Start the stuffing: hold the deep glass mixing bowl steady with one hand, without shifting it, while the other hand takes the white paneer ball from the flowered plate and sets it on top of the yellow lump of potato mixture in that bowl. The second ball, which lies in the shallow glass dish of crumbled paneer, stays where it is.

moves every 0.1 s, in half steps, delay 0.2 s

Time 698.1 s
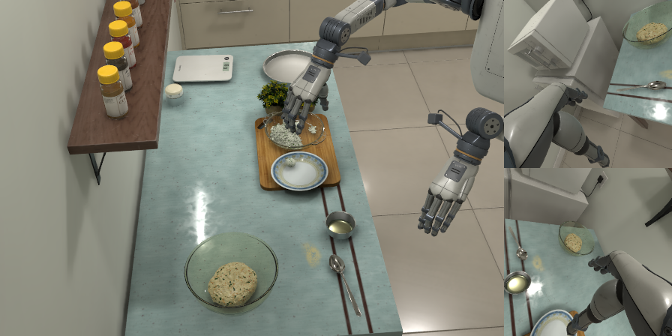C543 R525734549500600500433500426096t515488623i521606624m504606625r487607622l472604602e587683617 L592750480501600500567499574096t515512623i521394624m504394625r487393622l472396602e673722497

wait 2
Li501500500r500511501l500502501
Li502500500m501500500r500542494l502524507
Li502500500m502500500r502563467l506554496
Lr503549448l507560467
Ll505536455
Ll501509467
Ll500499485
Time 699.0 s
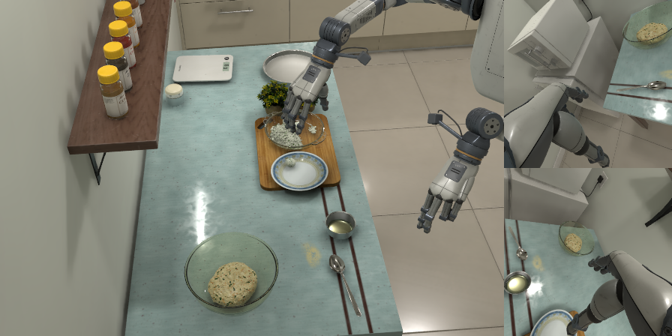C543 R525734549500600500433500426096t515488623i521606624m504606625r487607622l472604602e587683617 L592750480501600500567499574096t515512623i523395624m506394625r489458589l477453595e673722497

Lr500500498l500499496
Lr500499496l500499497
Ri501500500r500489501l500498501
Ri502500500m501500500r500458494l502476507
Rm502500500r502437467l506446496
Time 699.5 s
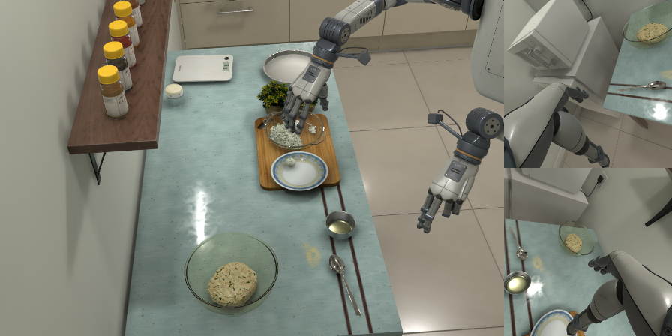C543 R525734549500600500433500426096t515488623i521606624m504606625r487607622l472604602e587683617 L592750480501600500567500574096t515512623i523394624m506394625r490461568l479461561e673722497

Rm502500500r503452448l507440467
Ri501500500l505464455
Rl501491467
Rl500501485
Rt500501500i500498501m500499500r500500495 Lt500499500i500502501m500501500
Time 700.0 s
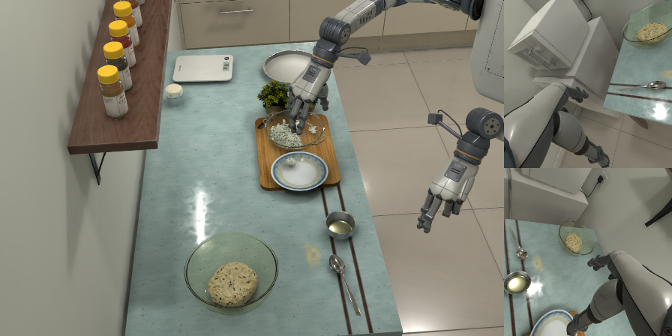C543 R525734549500600500433500426096t515488623i523605624m506606625r490540574l479537575e587683617 L592750480501600500567500574096t515512623i523394624m506394625r490460567l478461559e673722497

R500500502500504500500i500497501l500501497 L496496501498502502500i500503501r500500499
R501498504500512502500i500497501l500501498e516518496 L488492500499506504500t500499500i500503501l501500499e497500482
R499494506499518504500t500505501l500500499e525532490 L474484500497510507500t500495501i500504500m500505500l501500500e487500464
R498492510499522504500t500506502m500499500r500500499e530540485 L462478500497510509500t500495502i500501500m500501500e473498455
R496490515501524504500t500506501i500496500m500495500r500501500l501500501e530536485 L449470499496512511500t500495501i501500500m500501500e463496467
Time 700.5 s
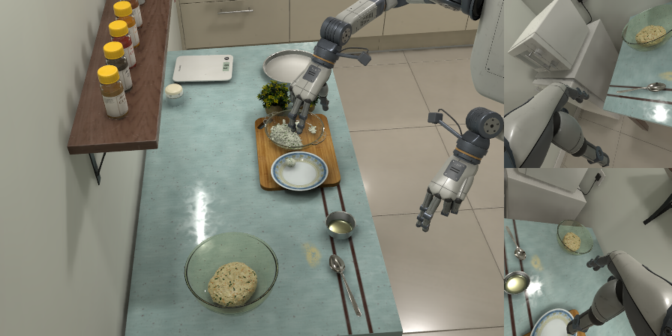C543 R525734550499600501430500428096t515489623i524603625m506606625r490540566l478539559e588684617 L590749480499600499569501573096t515511623i523397625m506395625r490460566l479461559e673722496

R495488521501526506500t500504500m500494500 L439464501496514511500t500495500i501505500m500505500e453494481
R496484525501528506500t500503500i500496500m500495500 L434460502496514511500t500496500i500505500m500505500
R494482527499530506500t500504500i500496500m500495500 L431458500496514513500t500496500i500504500m500506500
R493480531499530506500t500504500i500496500m500495500 L431460498494516513500t500495500i500504500m500505500
R493478533501532506500t500504500i500496500m500495500 L431460498494518513500i500505500m500505500e452482465
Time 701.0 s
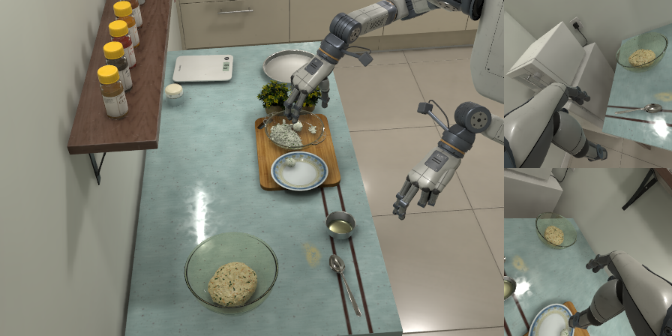C543 R524731554494600501415496447087t515497625i524598626m506600625r490541566l479539560e596692614 L575741480490599496576511564085t515503624i524404626m506401625r490460566l479461559e662721488

R491476536501534506500t500504500i500496500m500495500 L431460500494518515500t500496500i500504500m500505500e454478452
R491476536499536506500t500504500i500496500m500495500 L431460500494518515500t500496500i500504500m500505500e456472450
R493478535499536506500t500504500i500496500m500495500 L433460500494518515500t500496500i500504500m501505500e456466446
R493478535501534506500t500504500i500496500m500495500 L435460500494518515500t500496500i500504500m501505500e458464450
R491478534501534506500t500503500i500496500m500495500 L435462500494518515500t500496500i500504500m500505500e459462458
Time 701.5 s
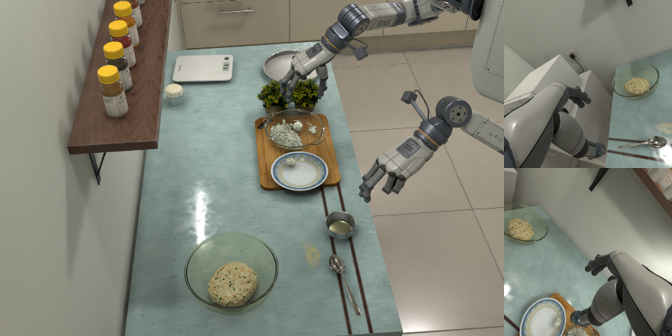C543 R521725564489599502403490476073t515503625i523591626m506592625r490541566l479539560e602696611 L556730479477597493583524550072t515496625i524410626m506409625r490460566l479461559e649715478

R491478536501536508500t500503500i500496500m500495500 L431460500494518515500t500496500i500505500m500505500e459454456
R493478533501536508500t500503500i500496500m500495500 L431460500494518515500t500496500i500505500m500505500e459448456
R493480531499536506500t500505500i500496500m500495500 L433460500494518515500t500495500i500505500m500505500e459444458
R492482527499534506500i500496500m500495500 L435462500494518515500i500505500m500505500e460442465
R492482526501534506500t500504500i500496500m500495500 L433462500494518515500t500495500i500505500m500505500e459438472
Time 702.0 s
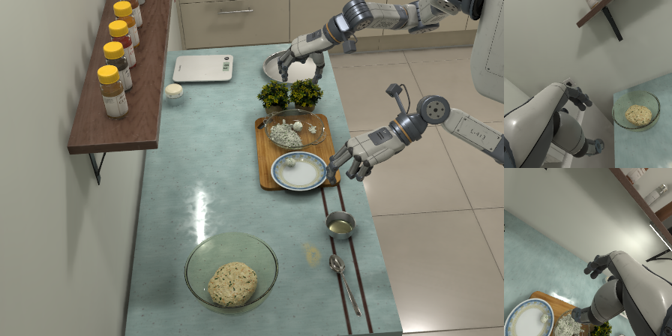C543 R519718574483598507402483510061t515508625i523584626m506584625r490541566l479539560e602700608 L536719478462592492586538533058t515490625i524417626m506417625r490460566l479461559e637703466

R493484521501532506500t500504500i500495500m500495500 L433462500496518513500i500505500m500505500e461436480
R495488521501530506500t500504500i500495500 L433462500496516513500t500496500i500505500m500505500e460434488
R497488519501530506500t500504500 L437464499496516513500t500496500e463436495
R496490515499528504500t500501500 L445470500496516513500t500496500e468442501
R496492513499526504500t500501500i500499500r500500499l500500499 L456476501496514511500t500499500i500501500m500501500e472448504
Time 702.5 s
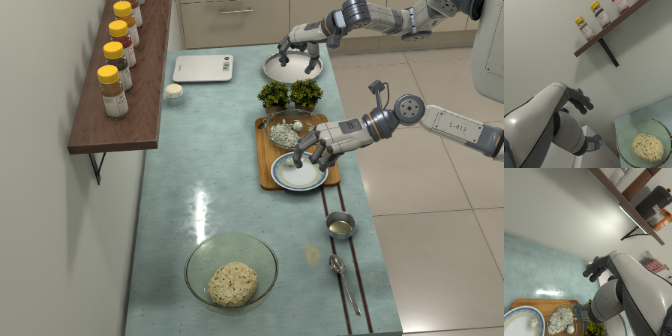C543 R517714581480597512411477540047t515515625i523577626m506576625r490541566l479539560e597703605 L518708478450586495585550517044t515484625i524425626m506425625r490460566l479461559e625686459

R498494510501524504500t500502500r500499500l500500499 L464480499496512511500t500499500l500500499e477460507
R497496507501522504500l500499500 L474484500495510509500t500499500l500500501e485474508
R499496504501520504500l500500501 L484490498497510509500l500500501e491490505
R500498502501514504500 L490496499499508506500
R500500500 L496500499498502502500
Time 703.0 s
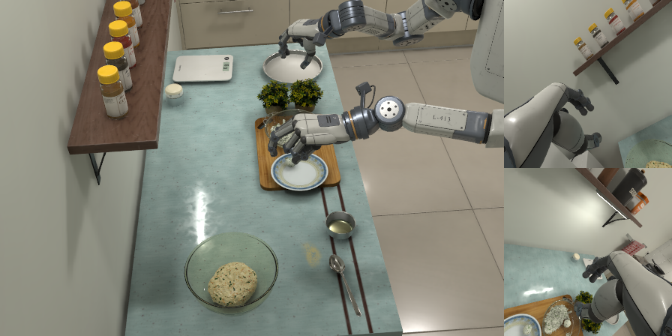C543 R516712584480597516425474561043t515518625i523575626m506576625r490540566l479539559e591704602 L506700477441581498581559505039t515481625i524427625m506427625r490460566l479461559e618673460

hold
hold
hold
R500502500 L502502500
R500508500e497502505 L502508500e500506498
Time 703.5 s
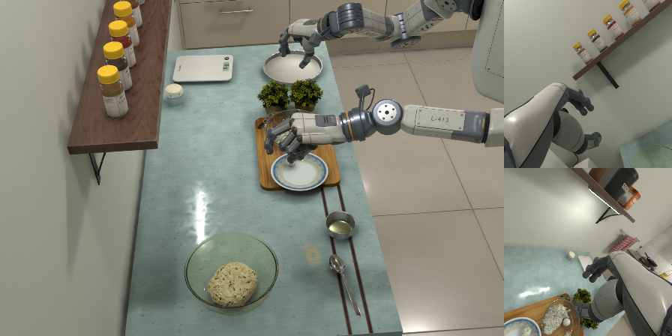C543 R516711585479596517429473565042t515518625i523575626m506576625r490540566l479539560e589705601 L504700477439579498579561502038t515480625i524427625m506427625r490460566l479461560e618673460

R500516500e497512505 L500516500e500514498
R500522500e496522501 L498522500e500522500
R500528500e498530500 L500528500e500530500
R500536500e498538500 L500536500e500538500
R500542500e500542498 L500544500e500544500
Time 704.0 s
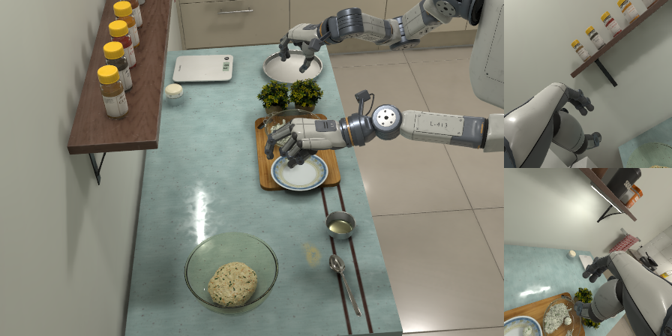C543 R516716585479596518429473565042t515518625i523575626m506576625r490540566l479539560e589707601 L504704477439579498579561502038t515480625i524427625m506427625r490460566l479461560e618676460

R500550500e504544497 L500550500e500548502
R500554500e506544499 L500552500e501550504
R500548500e504544499 L500548500e500546502
R500542500e500542498 L500544500e500542500
R500540500e498540500 L500540500e500540500
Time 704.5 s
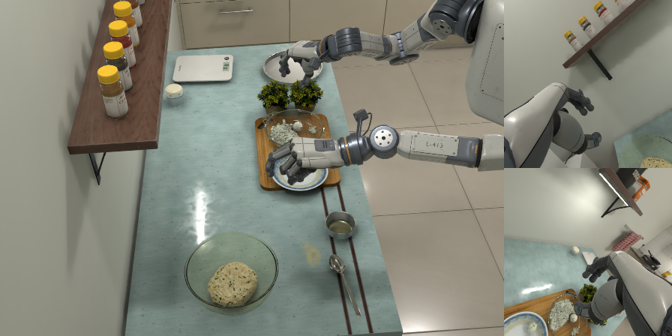C543 R516729585479596518429473565042t515518625i523575626m506576625r490540566l479539560e590719601 L504717477439579498579561502038t515480625i524427625m506427625r490460566l479461560e618688461

R500542500e498542500 L500540500e500542500
R500542500e498542500 L500542500e500542500
R500542500e498544498 L500544500e500542500
R500542500e500542498 L500542500e500542500
R500540500e500540500 L500540500e500540500
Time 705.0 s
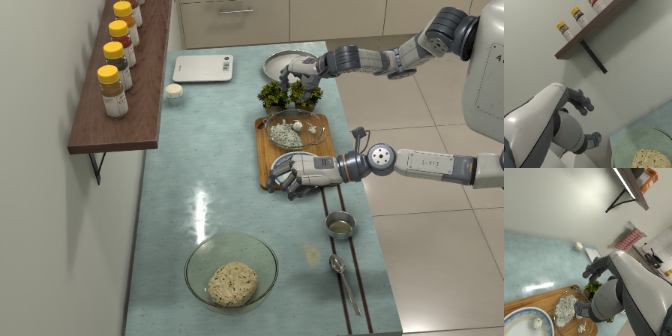C543 R516740585479596518429473565042t515518625i523575626m506576625r490540566l479539560e590731601 L504729477439579498579561502038t515480625i524427625m506427625r490460566l479461560e618700461

R500542500e500540500 L500542500e500542500
R500540500e498540500 L500540500e500540500
R500544500e500542500 L500544500e500544500
R500540500e498542498 L500540500e500542500
R500542500e500542498 L500542500e500542500
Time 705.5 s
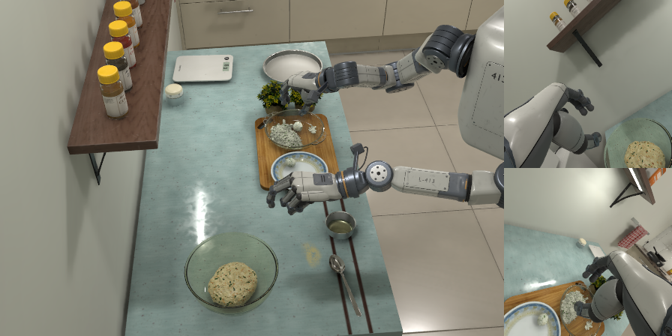C543 R516752585479596517429473565042t515518625i523575626m506576625r490540566l479539560e590742601 L504740477439579498579561502038t515480625i524427625m506427625r490460566l479461560e618711461

R500542500e500542500 L500540500e500540500
R500542500e500542500 L500542500e500542500
R500542500e500542500 L500542500e500542500
R500542500e500542500 L500544500e500542500
R500542500e500542500 L500544500e500542500
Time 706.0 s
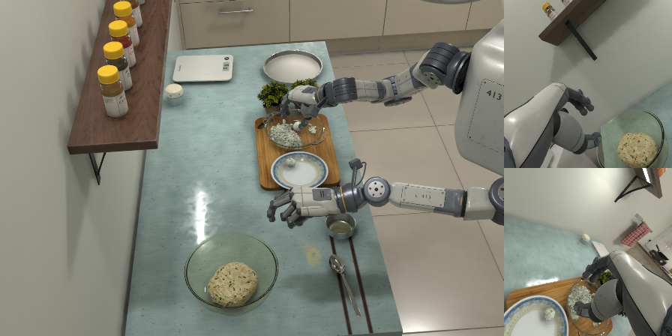C543 R516764585479596518429473565042t515518625i523575626m506576625r490540566l479539560e590754601 L504752477439579498579561502038t515480625i524427625m506427625r490460566l479461560e618723461

R500542500e500542500 L500542500e500542500
R500540500e498540500 L500540500e500540500
R500540500e498542500 L500540500e500540500
R500540500e498542500 L500540500e500540500
R500544500e500542500 L500542500e500544500
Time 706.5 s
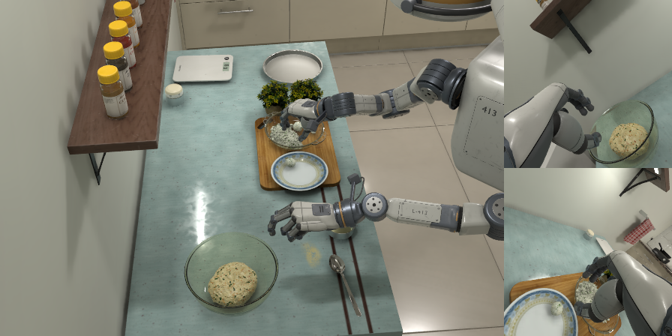C543 R516775585479596517429473565042t515518625i523575626m506576625r490540566l479539560e590766601 L504764477439579498579561502038t515480625i524427625m506427625r490460566l479461560e618735461

R500544500e500542500 L500542500e500544500
R500542500e500542498 L500542500e500542500
R500540500e500542498 L500542500e500542500
R500538500e498540500 L500538500e500538500
R500532500e494538501 L500532500e500534498
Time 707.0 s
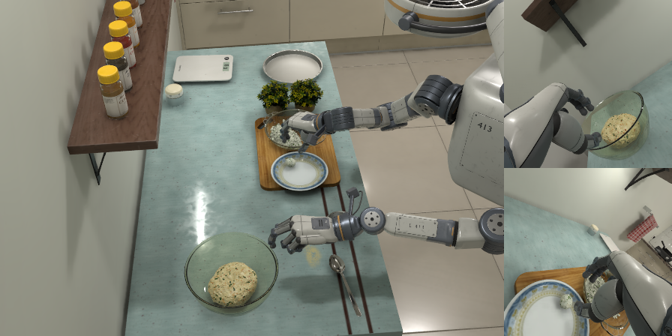C543 R516787585479596518429473565042t515518625i523575626m506576625r490540566l479539560e590777601 L504775477439579498579561502038t515480625i524427625m506427625r490460566l479461560e618746461

R500524500e492534501 L500526500e499528496
R500514500e494520501 L500514500e500518498
R500508500e498508500 L500508500
R500504500
hold
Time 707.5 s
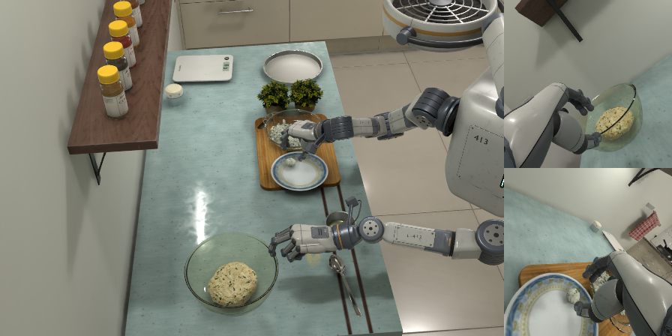C543 R516794585479596517429473565042t515518625i523575626m506576625r490540566l479539560e589787601 L504782477439579498579561502038t515480625i524427625m506427625r490460566l479461560e618755460

hold
hold
R500504500 L496516501t500497500i500502500m500501500
R498508502 L490534499t500492499i500504499m500503499r500499498l500500498
R499512504 L482548501t500495500i500505500m500505500r500500501l500501500
R497516507 L480554501t500496500i500504500r500500501
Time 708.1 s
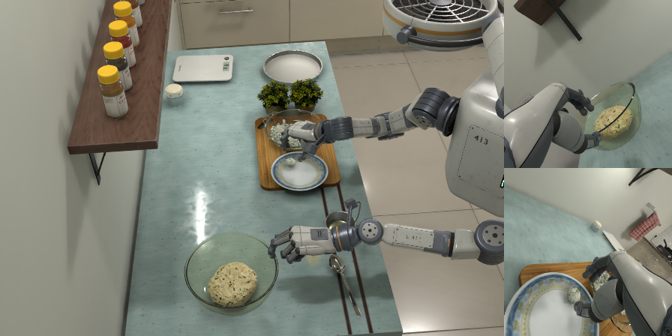C543 R516794585479596517429473565042t515518625i523575626m506576625r490540566l479539560e589787601 L504785477439579498579561502035t515479625i524428625m506428625r490460566l479461560e618756461

R495520507 L484546500t500497500i500504500m500504500l500500501
R495522507 L490530499i500501500m500501500l500499500
R497522507 L496514501t500493498i500503499m500503499r500500498l500499498
R497522509 L498504500t500496500i500504500m500505500r499500500l501500500
R497520509 Lr500500501
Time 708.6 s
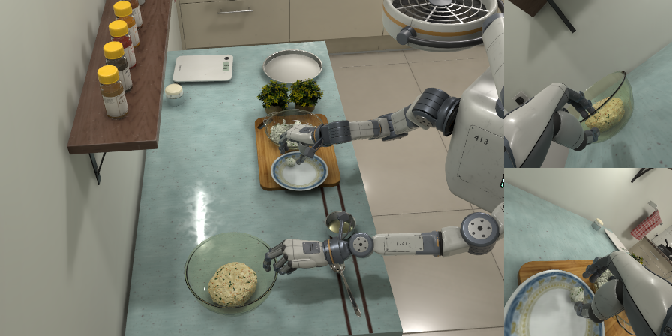C543 R515799586479596517429473565042t515518625i523575626m506576625r490540566l479539560e592787601 L500796477439579498579561502023t515472624i524434625m506433625r490460566l479461560e614760471

R497518507 Li500503501m500504501r500500501l500500501
R497516505 Lt500497500i500504500m500504500
R497512505 Li500505500m500505500
R498508502 Lt500496500i500505500m500505500
R498504502 Lt499497500i500505500m500505500
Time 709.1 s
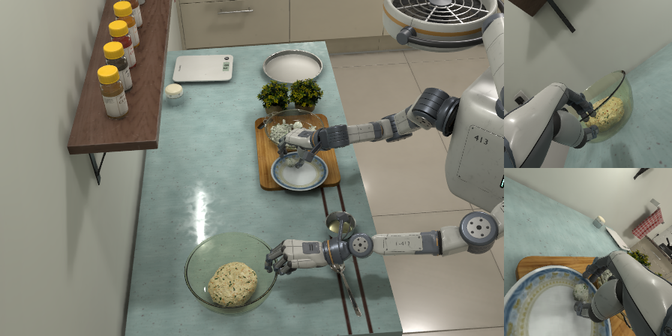C543 R514804588479596518429473565042t515518625i523575626m506576625r490540566l479539560e595788601 L499796477439579498579561502012t516467624i524440625m506440625r490460566l479461560e614760472

Lt499497500i500505500m500505500
Lt500501500i500506500m500505500
R500504500 Lt500498499i500501499m500501499
Lt501493498i499503498m500502498r500500498l500500498
Rt500506500i500493500m500494500 Lt501488496i498505497m499503497r500500497l501500497
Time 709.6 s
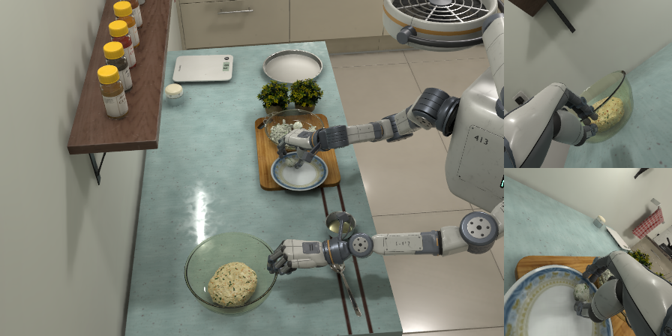C543 R514805588479596517429473565042t515518625i523575626m506576625r490540566l479539560e595788601 L499795477439579498579561502003t515465624i524446627m506447626r490460566l478461560e614760472

Rt500502500i500499500m500499500l500500499 Lr500500497
R498506498t500502500i500499500m500499500r500501499 Lt501490497m500504498r500500497l501499497
Rt500502500i500499500m500499500l500500499 Lr500500497
R498506500r500500499l500500499 Lr500500497l500500498
R498508500r500500499 Lr500500497l500500498
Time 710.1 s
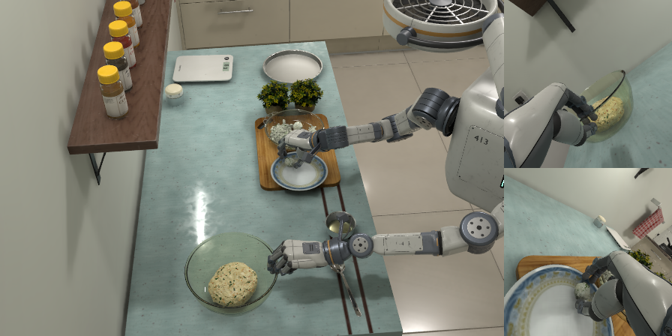C543 R514805588479596517429473565036t514522624i523573626m506573625r490540566l479539559e595788601 L500796477439579498579561502001t515463624i523447625m506447624r490460562l479460556e614760472

R500508500t501501500i500499500
R500508500i500499500m500499500 Lr500499497l500499498
Rt501500500
Ri500499500
Lr499499499l500499498
Rt500500501
R500504500t500500501m500499500
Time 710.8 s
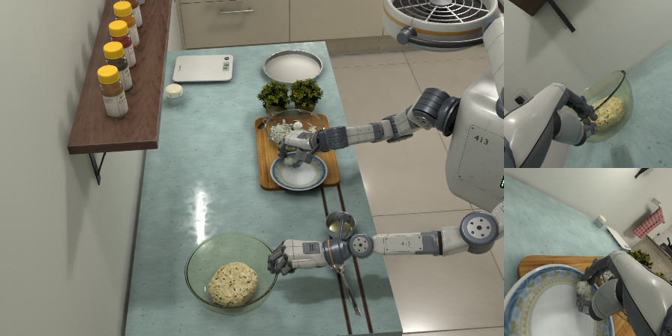C543 R513805588479596517429473565029t515525624i523569626m506570625r490540565l479539558e595789601 L500796477439579498579561502001t515463624i523447625m507447624r490459557l478458551e614760472

R500500500i500499500 Lr500498499
R498496502t500501500i500498500m500498500
R498488500
R500478500500500500500i500498500m501498500e487492506
R500468500t500502500e483490507
R500464500m500499500e480492503
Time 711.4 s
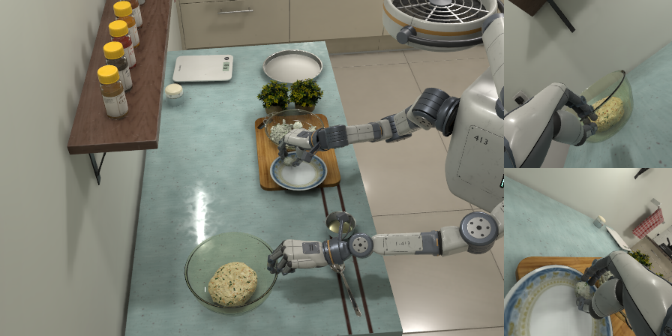C543 R513803588479596517429473565026t515527625i523567626m506568625r490540565l479539558e595789601 L500796477439579498579561502001t515463624i523447625m507447624r490457556l478458551e614760472

R500464498i500499500m500499500e480492501
R500472500t500501500i500498500r500500501l500500501
R500484500t500501500
Rt500502500m500499500
Rt500501500m500498500
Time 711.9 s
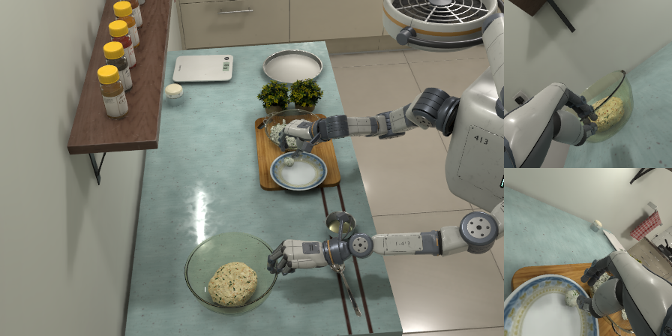C543 R514795588479596517429473565022t515528625i523565626m506567625r490540565l478539559e590786602 L500796477439579498579561502001t515463624i523447625m507447624r490457556l478458550e614760472

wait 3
Rt500489500i500510500m500510500 L500500500
R498502500t500488500i500511500m500511500
R498506502
R498508502
R500512500t500499500
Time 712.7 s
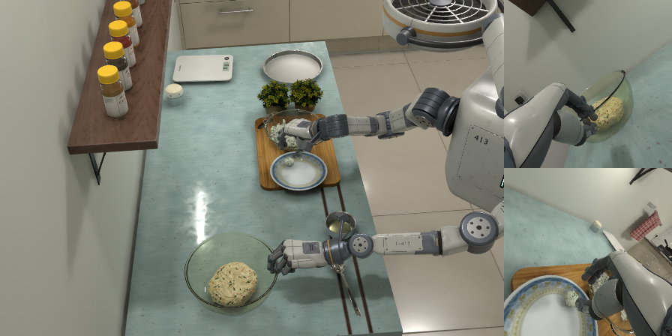C543 R513795588479596517429473565036t515521625i523572626m507573625r490540566l478539559e590786602 L500796477439579498579561502001t515463624i523447625m507447624r490457556l478458550e614760472

R500516500
R500522500
R500530500
R500530500
R500526500
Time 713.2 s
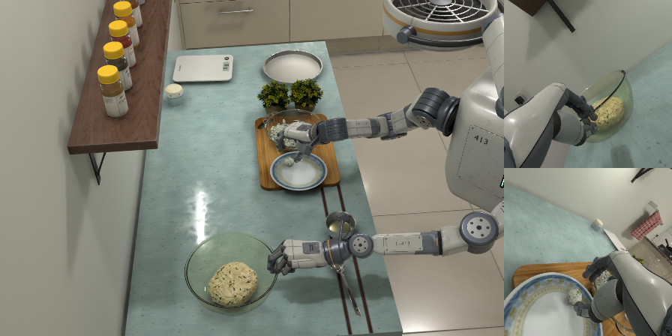C543 R513799588479596517429473565043t515518625i523575626m507576625r490540566l478539559e592787602 L500796477439579498579561502001t515463624i523447625m507447624r490457556l478458550e614760472

R500522500
R500514500
R502508500
hold
hold
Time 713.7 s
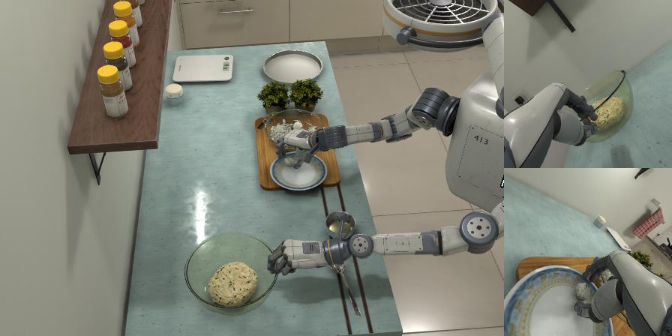C543 R513805588479596517429473565042t515518624i523575626m507576625r490540566l478539559e595788601 L500796477439579498579561502001t515463624i523447625m507447625r490457556l478458550e614760472

R500504500t500504500i500494500m500495500
R501500496
R501500496t500504500i500494500m500495500 Lt500490497m499503499
R501502496t500504500i500496500m500495500
R502504498t500504500
R500504498t500502499i500497499m500499499
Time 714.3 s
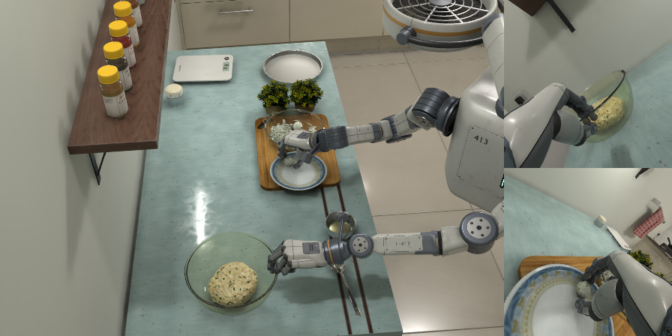C543 R513805588479596517429473565032t515523624i523569626m506571625r490540566l478539559e595789601 L500796477439579498579561502001t515462624i523447625m507447625r490457556l478458550e614760472

Rt500502499i500496499m500499499r500500499l501500499
Rm500499500r500500498l501500498
Rt500501500
Rr500500498l500500498
hold
hold
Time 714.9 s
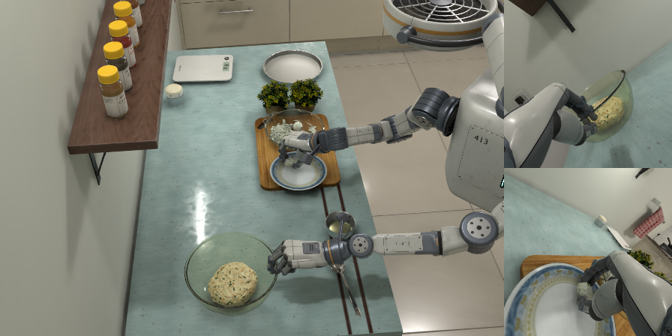C543 R514805587479596517429473565024t515527624i523565625m506567625r490540563l479539557e595789600 L500796477439579498579561502001t515462624i523446625m506447625r490457556l478458550e614760472

R500500502
R500498502
R500494500
R500490500e493494507
R500484500
R500480500
R500474498
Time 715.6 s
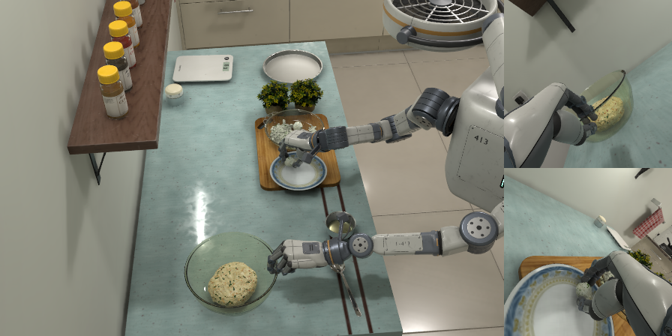C543 R514804587479596517429473565024t515527624i523564625m506567625r490540563l479539557e594788601 L500796477439579498579561502001t515462624i523446625m506447625r490457556l478458550e614760472

R498470498
R498472500
R500474500
R500480500
R500488500
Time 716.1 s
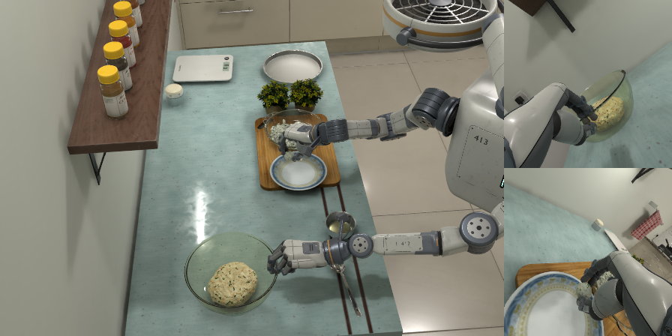C543 R513797587479596517429473565024t515527624i523564625m506567625r490540563l479539557e590787601 L500796477439579498579561502001t515462624i523446625m506447625r490457556l478458550e614760472

R500494500
hold
hold
hold
R494498489498492498500
R488494473496484499500
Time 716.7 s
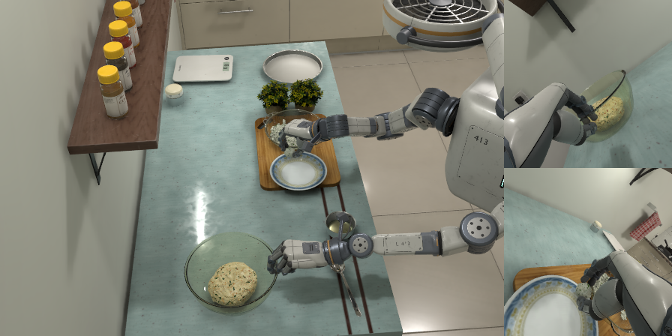C543 R514794587479596517429473565024t515527624i523564625m506567625r490540563l479539557e589787601 L500796477439579498579561502001t515462624i523446625m506447625r490457556l478458550e614760472

R481488452496480499500e471492496
R474484431494478499500e454488491
R470480420493476497500e443488482
R467478414491472497500e438488477
R464478410491470497500e440486477
